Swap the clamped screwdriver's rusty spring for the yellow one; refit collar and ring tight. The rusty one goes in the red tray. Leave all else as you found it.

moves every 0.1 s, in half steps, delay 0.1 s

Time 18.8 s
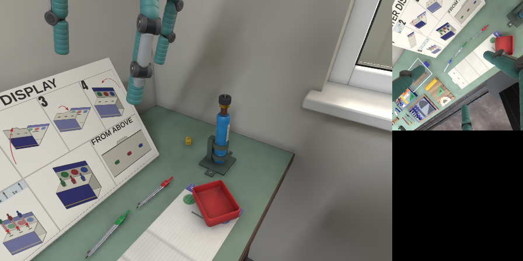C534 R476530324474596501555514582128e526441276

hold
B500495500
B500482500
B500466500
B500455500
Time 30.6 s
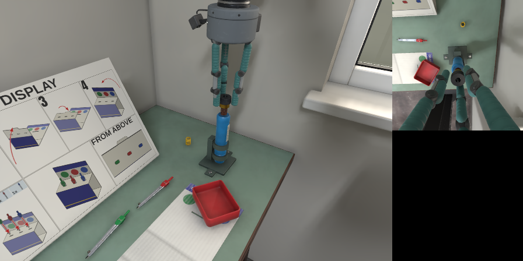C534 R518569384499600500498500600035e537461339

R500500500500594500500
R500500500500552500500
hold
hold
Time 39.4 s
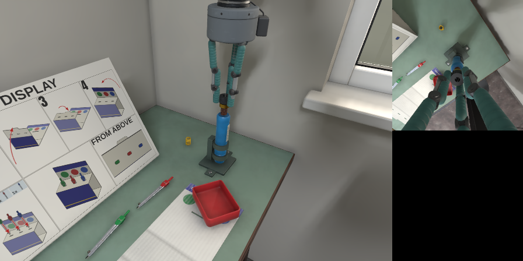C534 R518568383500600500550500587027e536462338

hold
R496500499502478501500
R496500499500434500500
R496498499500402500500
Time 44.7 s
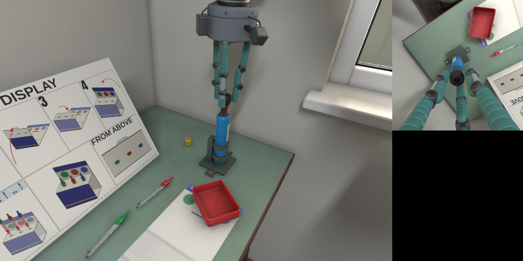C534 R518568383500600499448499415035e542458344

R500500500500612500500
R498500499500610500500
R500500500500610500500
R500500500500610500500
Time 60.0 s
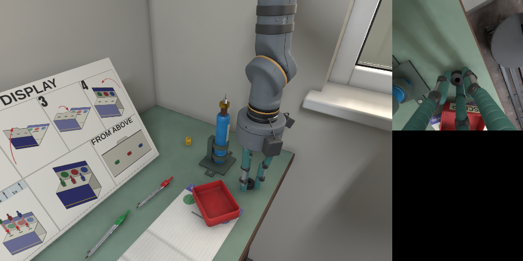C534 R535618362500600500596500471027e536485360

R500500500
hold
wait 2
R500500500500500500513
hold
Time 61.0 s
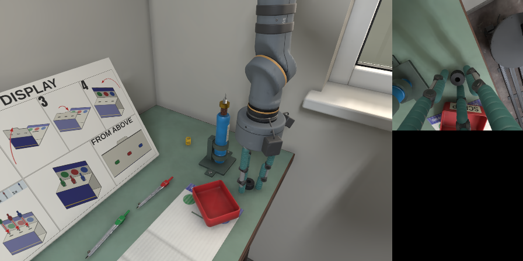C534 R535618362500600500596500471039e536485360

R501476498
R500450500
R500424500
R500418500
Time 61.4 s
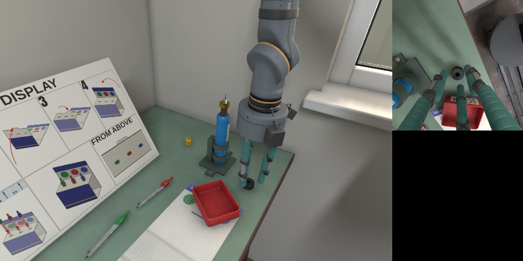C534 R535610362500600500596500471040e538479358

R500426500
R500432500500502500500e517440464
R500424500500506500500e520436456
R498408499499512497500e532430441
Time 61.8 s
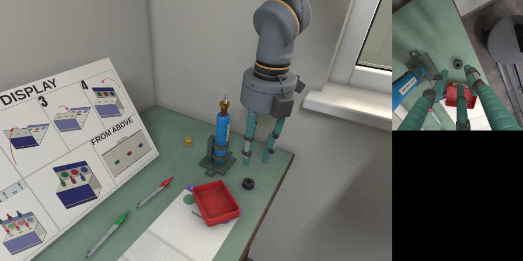C534 R535593362500600500595501470040e543464351

R500398500499516497500e542432432
R504396501500518500497e544438431
R498398506498518499500
R489400513498518499500
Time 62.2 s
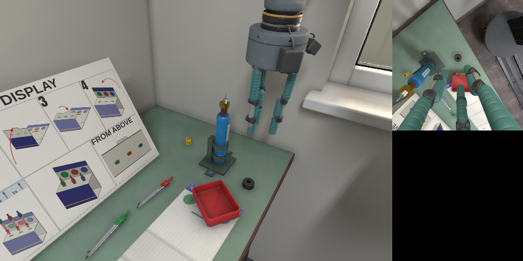C534 R535568362500600500591500458037e554447333

R471418532498520499500
R454448556498522499500
R441476574499520497500
R436496581501518498500
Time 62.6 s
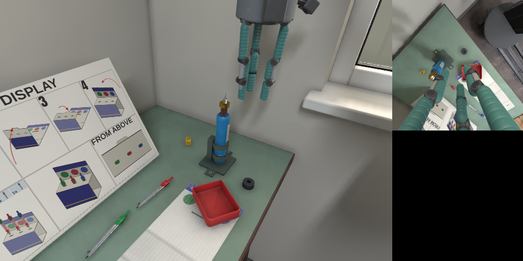C534 R528556370500600500584500446037e554445331

R446514567502514501500
R465532545501508503500
R480548525501504503500
R491558512502502501500
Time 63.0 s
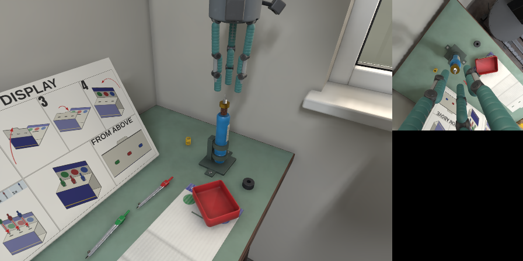C534 R518560383501600499579499439037e546454341

R497554503
R500542500
R501526498
hold
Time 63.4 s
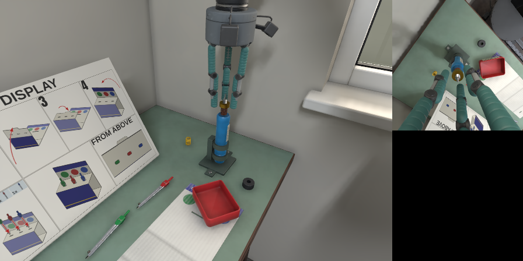C534 R518571383501600500579499438037e542459346

R500502500
R500500500500500500480
hold
hold
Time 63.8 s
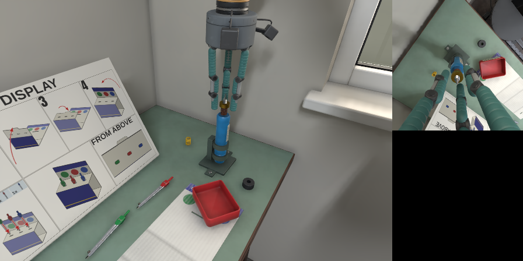C534 R518571383501600500579499438033e542459346

hold
hold
hold
hold
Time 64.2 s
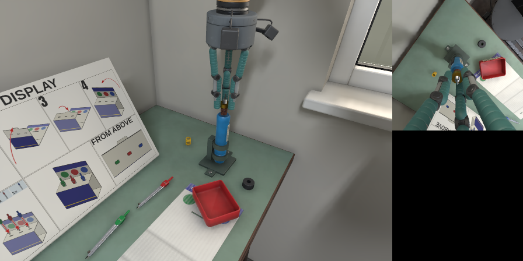C534 R518571383501600500579499438023e542459346

R500500500500500500490
hold
hold
hold
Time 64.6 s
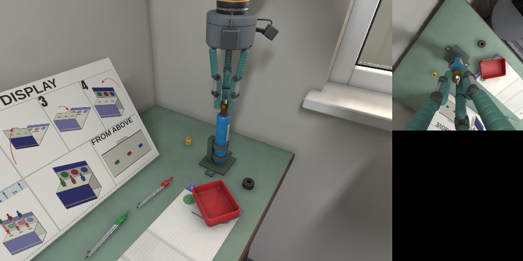C534 R518571383501600500579499438023e542459346

hold
R498480499500502500500
R500460500500506500500
R500444500500508500500
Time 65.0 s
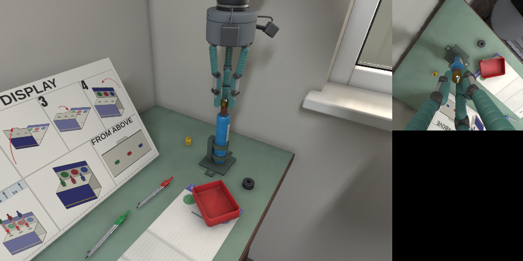C534 R518567383501600500577499437022e543458345

R507438498500510500500
R536452490500512500500
R567476480500514500500
R591500473500518500500
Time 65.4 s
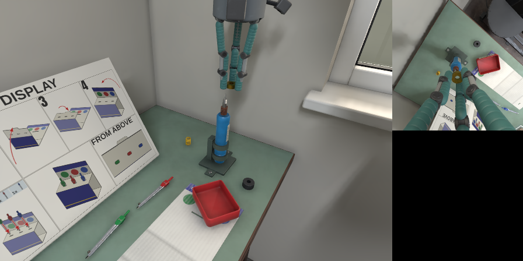C534 R523558382500600501573500431022e547453340

R596520471498518499500
R575554474498518499500
R549586484498520499500
R522604493498518499500
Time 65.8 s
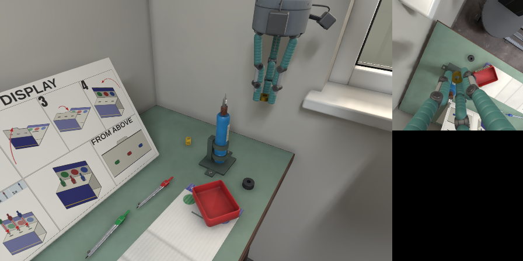C534 R541566376500600500562500422022e558448339

R505608498501516498500
R500610500503514499500
R498610499502512501500
R498608499
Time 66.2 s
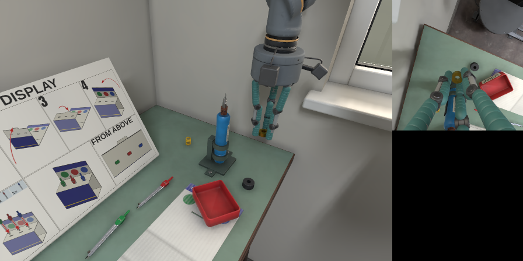C534 R542590376501600499552499415022e552460352

R500606500502502501500
R499596502
R497578501
R498554499
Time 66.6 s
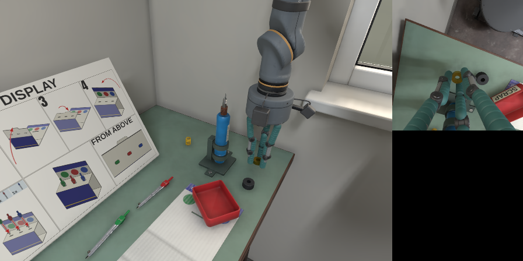C534 R543612376501600499551499414022e547479364

R498534499
R499516502
R500506500500500500500
hold
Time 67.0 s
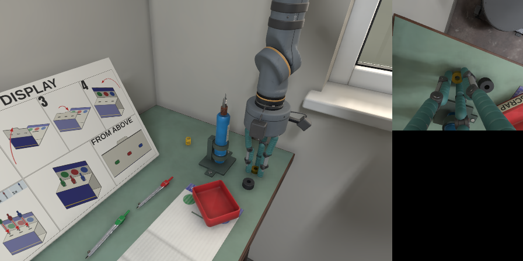C534 R542618376500600500551500414022e546486367

hold
R499502502
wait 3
R500500500
hold
hold
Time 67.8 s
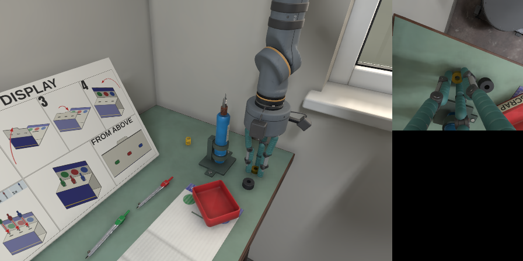C534 R542618376500600500551500414022e546486367

hold
R500500500500500500513
hold
hold
hold
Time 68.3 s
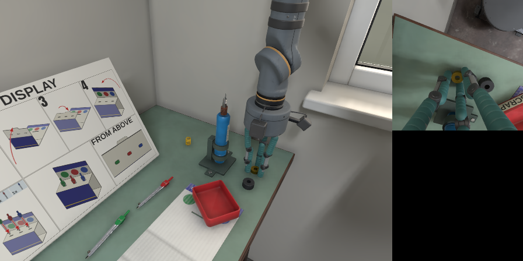C534 R542618376500600500551500414033e546486367

hold
hold
R500498500
R500486500
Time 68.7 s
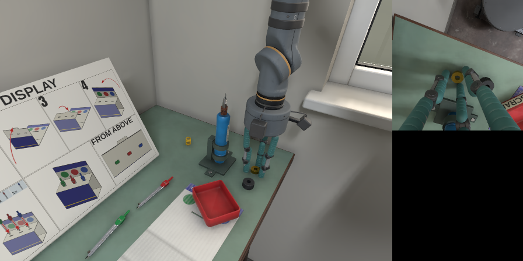C534 R542618376500600500551500414035e546486367

R499464502
R499434502
R500410500
R500396500
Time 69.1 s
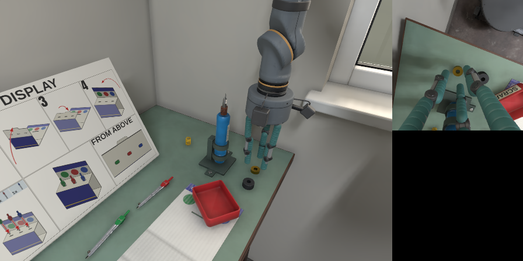C534 R542607376500600500551500414036e547478364

R500392500498502499500
R500392500498504499500
R500392500498506499497
R500390500500506500497
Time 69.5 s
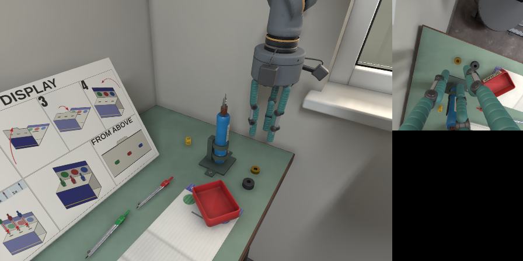C534 R542584376500600500549500413036e552460352

R497390503500506500500
R480398508498508499500
R458412515498508499500
R428446523498508499500
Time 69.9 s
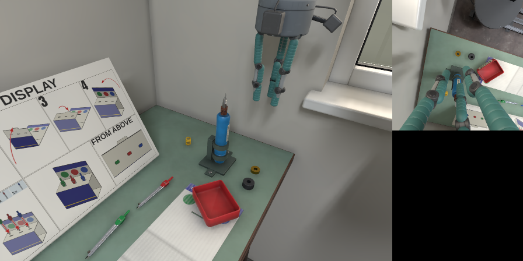C534 R540561377500600500544501410033e558448338

R406478530498506499497
R406504530501506498500
R423522525
R457540514500502500500
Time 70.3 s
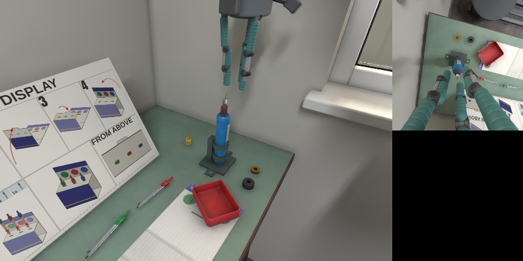C534 R522557382501600500540499408030e549451339

R483556505
R497564503
R499562502
R500550500
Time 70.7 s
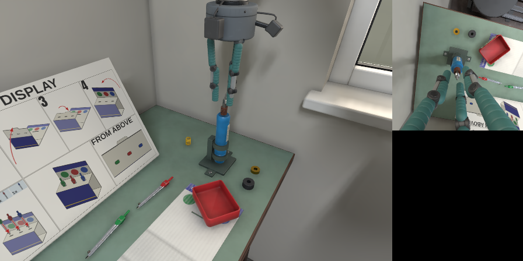C534 R518569383501600499539499408030e542458345

R501538498
R500520500
hold
hold
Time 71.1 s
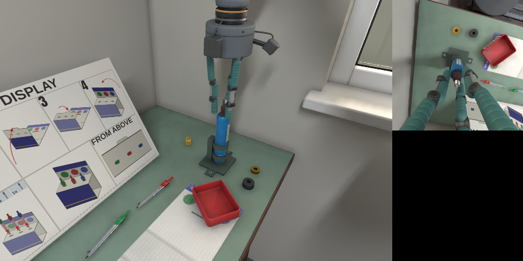C534 R518576383501600499539499408030e540462348

R500500500502500501480
R500500500
hold
hold
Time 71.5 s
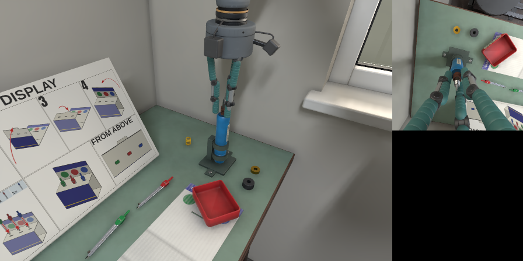C534 R518576383501600500539500408017e540462347

hold
hold
hold
R500500500500500500492
hold
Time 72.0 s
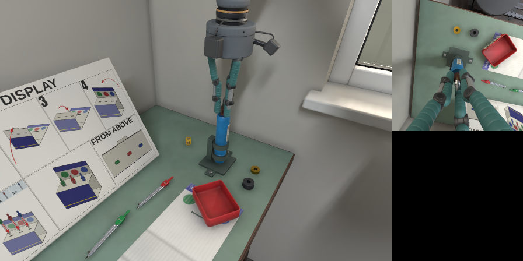C534 R518576384501600500539500408015e541462347

hold
hold
hold
R498482499
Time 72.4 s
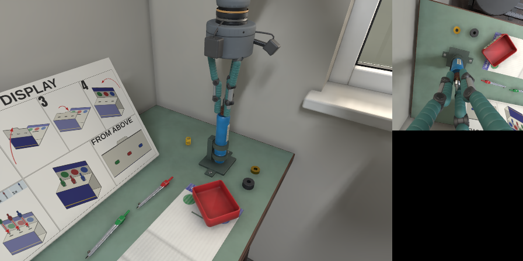C534 R518576384501600500539500408015e541462347

R498464499500502500500
R498446499
R498436499499502502500
R499432496497504501500
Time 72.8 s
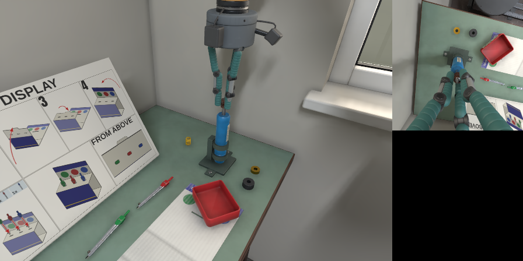C534 R518569384501600501539500408015e542458345

R498436487498504499500
R494456459503504503500
R486478427506504506500
R484494405509504510500
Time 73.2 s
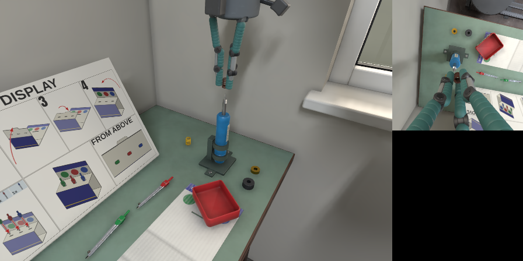C534 R517556380499600501536502407015e546451337

R483502400509504510500
R483512400507504509500
R484524405507504509500
R487550425509504512500
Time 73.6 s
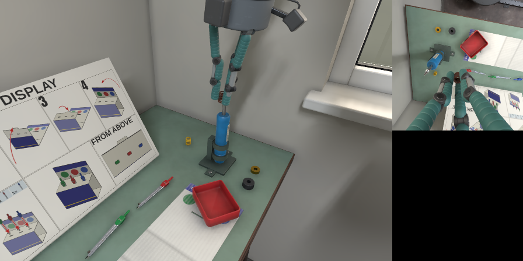C534 R513557359491599509533511406015e548443320

R491572450509504512500
R494560476505504508500
R498534495502502505500
R496520501501500504500
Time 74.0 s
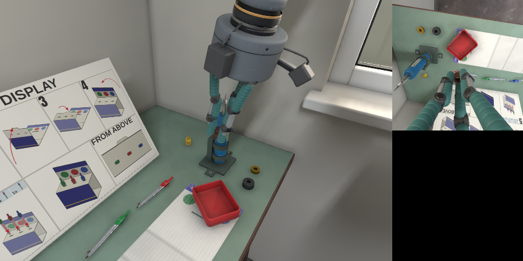C534 R511569347484597516528520406015e541444317

R496518501501500504500e499512527
R502520501504500501500e504514525
R506522502e507516522
R506522502502502501500e506518519
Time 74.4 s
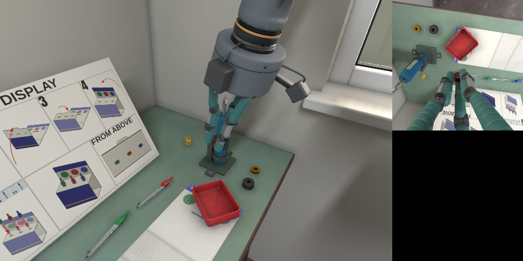C534 R510573347482597517528522406015e540446322

R502520501501502504500e503516516
R498518499e500518513
R496530499503500503500e497526509
R498554499504502506500e484548513
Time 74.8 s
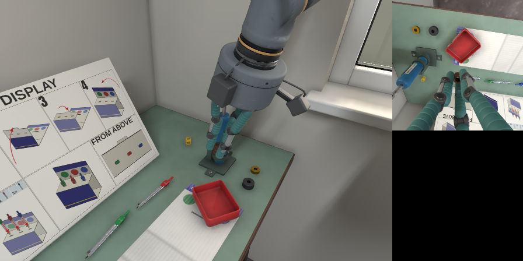C534 R511578347481596519527523406015e540450325

R498574499505502508500e476570513
R497584497504502508500e475582510
R499584496e472582511
R499570497
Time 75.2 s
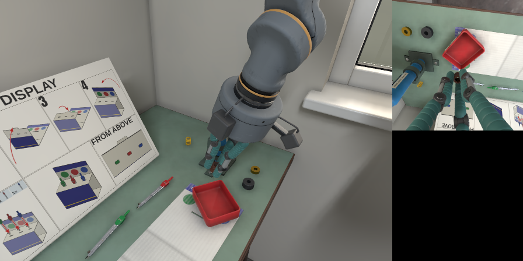C534 R511593347478595523524528407015e535465328

R498548499499500502500
R500524500
R501508498
hold
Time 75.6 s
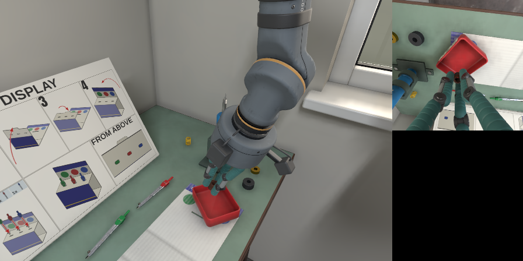C534 R511604347477594523523528407015e530476330

hold
R499512502
R501526504
R499538504
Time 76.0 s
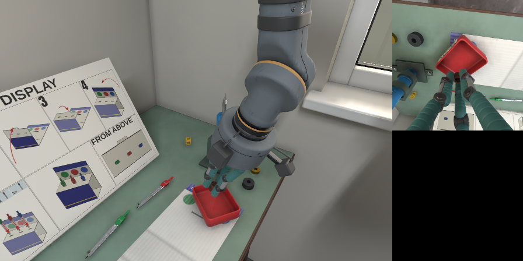C534 R511605347477595523523528407015e530477330

R499540502
R501534498
R501524498
R500512500
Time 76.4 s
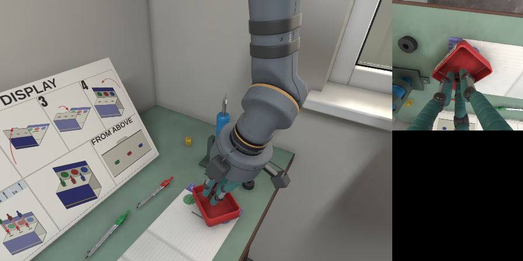C534 R511613347477595523524528407015e527485331

hold
hold
R502500501500500500511
hold
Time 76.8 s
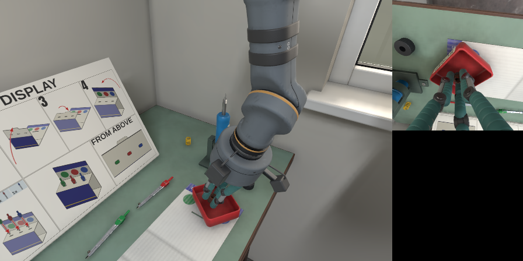C534 R511615347476594523523528407015e527486331

R500500500
hold
hold
hold
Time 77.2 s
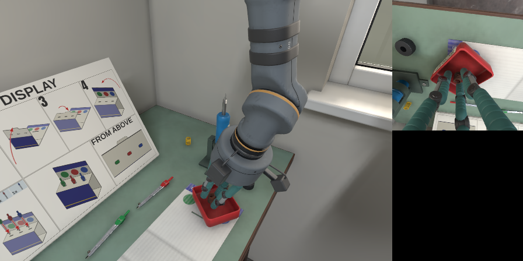C534 R511615347476594523523528407025e527486331

R500498500
R500484500
R501466498
R503438497501498498500
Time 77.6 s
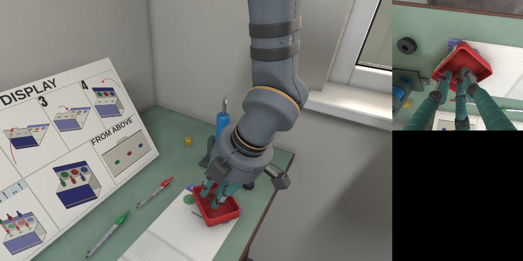C534 R511612347476594523524528407026e527485331

R503416497499494496503
R495406507498490493503
R485410518498486489500
R473442526498486489500
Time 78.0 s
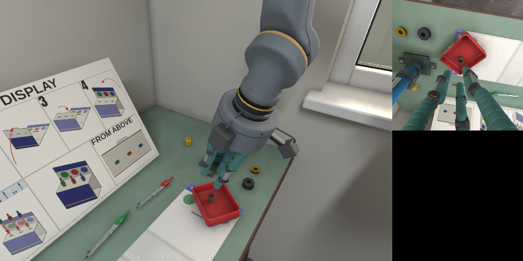C534 R511594348479595521530527408029e533468330

R464474536497490490500
R462492541498492493500
R465494538499492496500
R475496529499494496503
